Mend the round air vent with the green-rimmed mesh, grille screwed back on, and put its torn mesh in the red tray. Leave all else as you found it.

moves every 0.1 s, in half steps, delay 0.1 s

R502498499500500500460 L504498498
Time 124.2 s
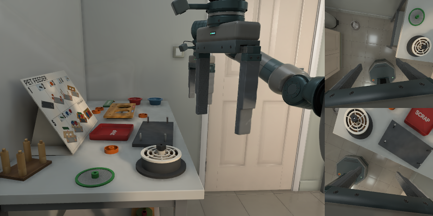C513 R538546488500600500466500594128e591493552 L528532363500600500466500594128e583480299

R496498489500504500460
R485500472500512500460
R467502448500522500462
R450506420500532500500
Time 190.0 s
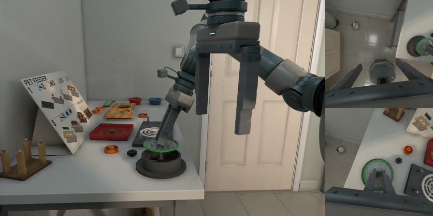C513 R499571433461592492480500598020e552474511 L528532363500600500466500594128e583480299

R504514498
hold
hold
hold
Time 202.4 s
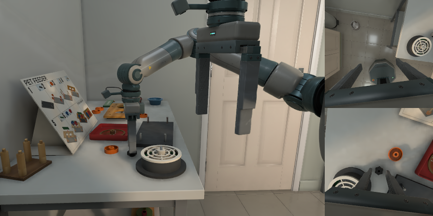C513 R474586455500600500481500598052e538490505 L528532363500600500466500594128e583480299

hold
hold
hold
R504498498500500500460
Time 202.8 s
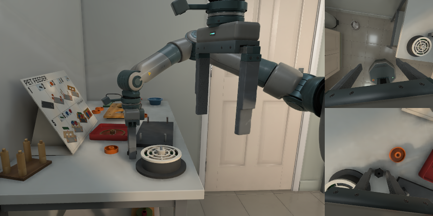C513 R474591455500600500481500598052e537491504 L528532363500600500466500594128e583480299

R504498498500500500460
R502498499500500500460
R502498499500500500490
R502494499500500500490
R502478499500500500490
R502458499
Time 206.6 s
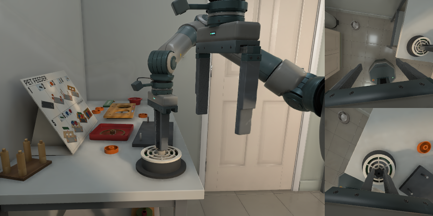C513 R501574433500600500468500595030e543477501 L528532363500600500466500594128e583480299

R502502499500638500500
R502502499500638500500
R502502499500636500500e507474471
R502502499500634500500e503484480
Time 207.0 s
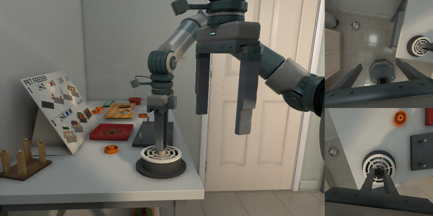C513 R501575433500600500542500591030e545470496 L528532363500600500466500594128e583480299

R502502499500634500500e498498492
R502502499500632500500e495502496
R503502501500632500500e494506497
R503502501500632500500e494506497
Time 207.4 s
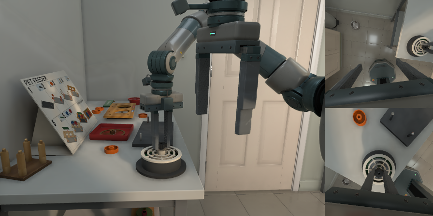C513 R501575433500600500592500539030e546468494 L528532363500600500466500594128e583480299

R503502501501634502500e495504496
R503502501500634500500e494508497
R503502501500634500500e494506497
R503502501500632500500e493502492
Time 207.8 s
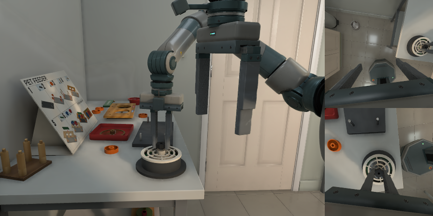C513 R501575433500600500594500466030e546468495 L528532363500600500466500594128e583480299

R503502501500632500500e493504495
R503502501500632500500e493506495
R503502501500634500500e494508497
R503502501502634499500e494508497
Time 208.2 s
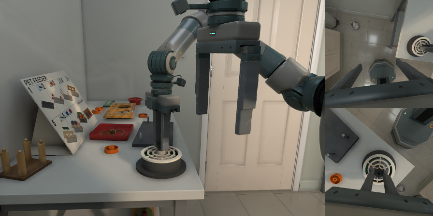C513 R500575433500600500546500411030e546468495 L528532363500600500466500594128e583480299

R503502501502634499500e493504492
R503502501500632500500e493506495
R503502501500632500500e496500489
R503502501500632500500e494504494
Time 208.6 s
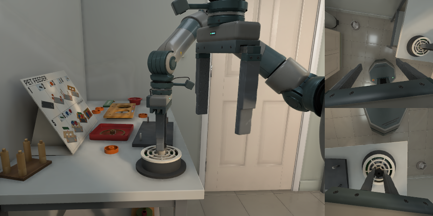C513 R500575433500600500474500404030e546468495 L528532363500600500466500594128e583480299

R503502501502634499500e492508498
R502502499500634500500e493506495
R502502499500634500500e492508498
R502502499500632500500e495500491
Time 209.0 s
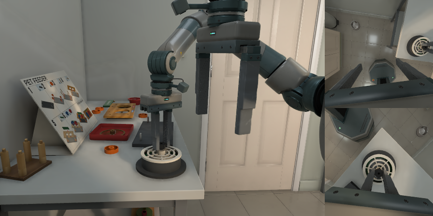C513 R501575433500600500415500447030e546468495 L528532363500600500466500594128e583480299

R502502499500626500500e492514502
R502502499500616500500e489520508
R502502499500584500500
R502502499500548500500
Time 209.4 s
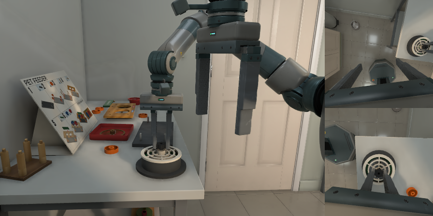C513 R501575434500600500401500513030e546469495 L528532363500600500466500594128e583480299

hold
hold
hold
hold
R502502499500492500512
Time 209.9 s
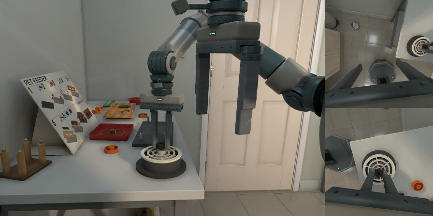C513 R501575434500600500404500526030e546470496 L528532363500600500466500594128e583480299

R502502499500480500500
R502500499500456500500e489524513
R504496500500430500500
R504496500500400500500
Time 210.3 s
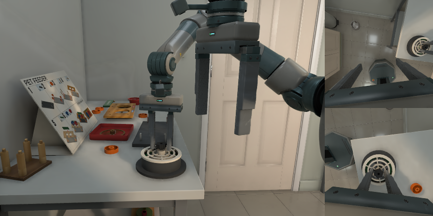C513 R500575433500600500401500517042e545471496 L528532363500600500466500594128e583480299

R503498501500376500500e481542524
R502498499500362500500
R502498499500356500500e481546524
R502498499500354500500
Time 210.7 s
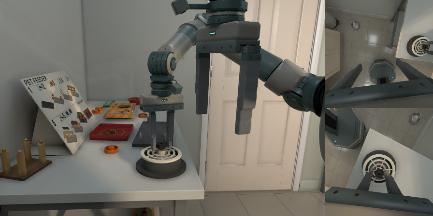C513 R501575434500600500410500456042e543477501 L528532363500600500466500594128e583480299

R504498498500354500500e485542518
R502498499500354500500
R504498500500354500500e487538514
R503498501500354500500
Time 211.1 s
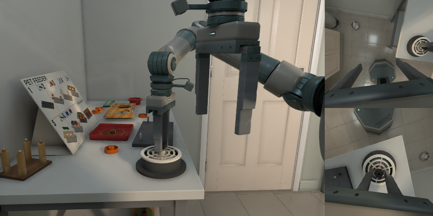C513 R501575433500600500472500404042e541483504 L528532363500600500466500594128e583480299

R504498498500354500500e489536513
R502496499500354500500
R502498499500354500500
R502496499500352500500e489532508
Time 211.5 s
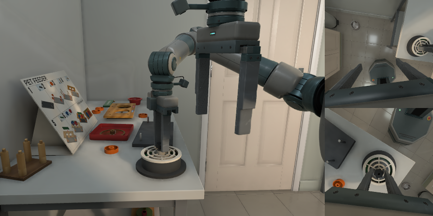C513 R501575434500600500552500414042e540488507 L528532363500600500466500594128e583480299

R504498498500352500500
R504496498500354500500
R504498500500354500500e491528505
R502498499500354500500
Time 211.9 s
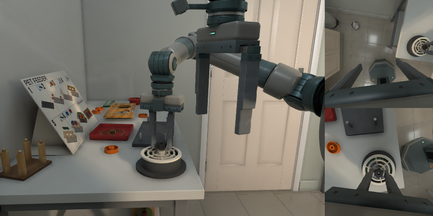C513 R501575434500600500598500481042e538492508 L528532363500600500466500594128e583480299

R502498499500354500500e490530503
R502498499500354500500
R504498498500354500500e490526503
R504498500500356500500
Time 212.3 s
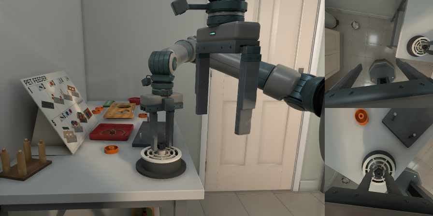C513 R501575434500600500581501559042e538496510 L528532363500600500466500594128e583480299

R504496498500358500500e497498495
R504498498502366499500e504470486
R502496499500376500500e511444478
R502496499500412500500
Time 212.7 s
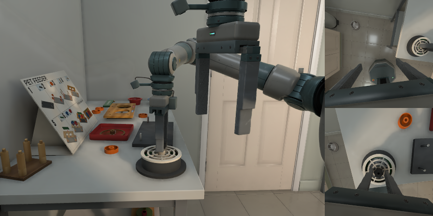C513 R501575434500600499514501599042e538497510 L528532363500600500466500594128e583480299

hold
R503498501500482500500
hold
hold
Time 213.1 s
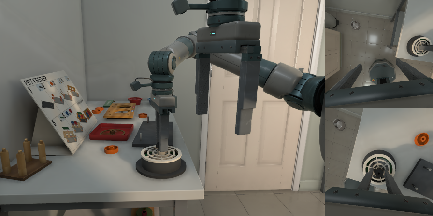C513 R501575434500600499475501597042e539491508 L528532363500600500466500594128e583480299

hold
R504496498501500502460
R504498498501500502460
R502498499501500502467
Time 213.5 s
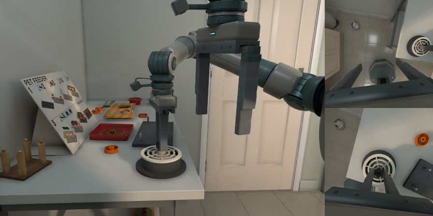C513 R501575434500600500475500597030e539491508 L528532363500600500466500594128e583480299

R502498499
R502498499500514500500
R502498499500546500500
R502498499500582500500
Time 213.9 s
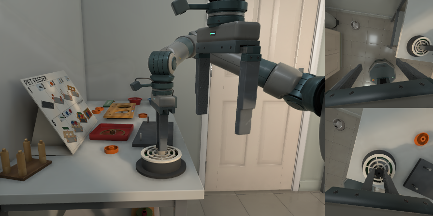C513 R501575434500600499478501598030e539491508 L528532363500600500466500594128e583480299

R502498499500612500500
R502498499500632500500
R503498501500640500500e506472481
R503498501500644500500
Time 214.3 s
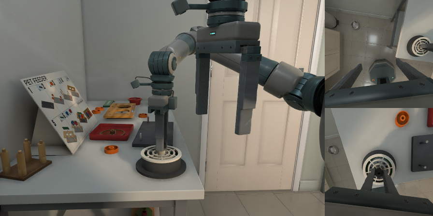C513 R501575433500600499539501592030e540487507 L528532363500600500466500594128e583480299

R503498501500646500500
R503498501502646499500e505468477
R504500503502646499500
R504500503502646499500
